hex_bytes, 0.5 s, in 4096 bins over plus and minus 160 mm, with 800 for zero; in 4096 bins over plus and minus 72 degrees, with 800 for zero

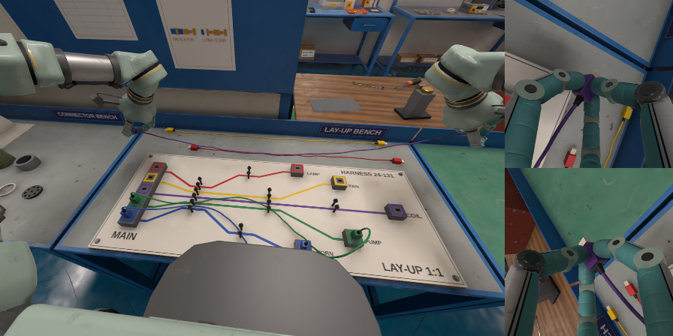R 571 310 384, 75 66 1, -66 75 0, 11, tips 0 -10 143, 15 5 145, -14 5 145. L -383 381 501, -55 82 14, -64 -53 56, 11, tips 0 11 143, 15 -5 145, -14 -4 145. Base. Camera 1341, 0 75 66, 100 0 0

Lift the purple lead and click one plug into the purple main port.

AC0632719761829830FFF8007F48077F38027FD81280B8019A35B8711A2E785A9BFFF8008008007F280680080C7FF800800800800
